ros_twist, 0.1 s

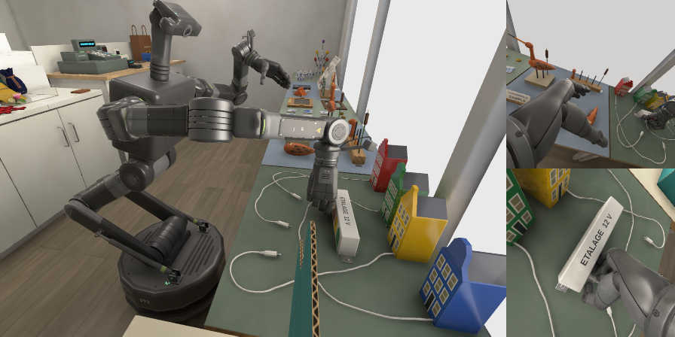R 676 -180 19, 2 42 -91, 0 -91 -42, 12, tips 17 28 107, 17 66 108, 6 44 74, -10 41 65, -22 40 59. L 453 241 283, 36 -72 -59, -88 -48 5, 96, tips 15 12 123, 21 -106 124, 4 -106 125, -13 -107 122, -28 -104 102. Base. Camera 603 -802 456, -20 86 -48, 97 23 1

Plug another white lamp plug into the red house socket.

right_twist: {linear: {x: -0.080, y: -0.076, z: 0.058}, angular: {x: -0.03, y: -0.05, z: 0.00}}
right_gripper: {position: 0.012}
right_thumb: {thumb_x: 0.000, thumb_y: 0.000, thumb_z: 0.000}
right_index: {index_x: 0.000, index_y: 0.000, index_z: 0.000}
right_middle: {middle_x: 0.000, middle_y: 0.000, middle_z: 0.000}
right_ring: {ring_x: 0.000, ring_y: 0.000, ring_z: 0.000}
right_little: {little_x: 0.000, little_y: 0.000, little_z: 0.000}
left_twist: {linear: {x: -0.001, y: 0.003, z: 0.000}, angular: {x: 0.00, y: 0.00, z: 0.00}}
left_gripper: {position: 0.096}
left_thumb: {thumb_x: 0.000, thumb_y: 0.000, thumb_z: 0.000}
left_index: {index_x: 0.000, index_y: 0.000, index_z: 0.000}
left_middle: {middle_x: 0.000, middle_y: 0.000, middle_z: 0.000}
left_ring: {ring_x: 0.000, ring_y: 0.000, ring_z: 0.000}
left_little: {little_x: 0.000, little_y: 0.000, little_z: 0.000}
cmd_vel: {linear: {x: 0.000, y: 0.000}, angular: {z: 0.00}}
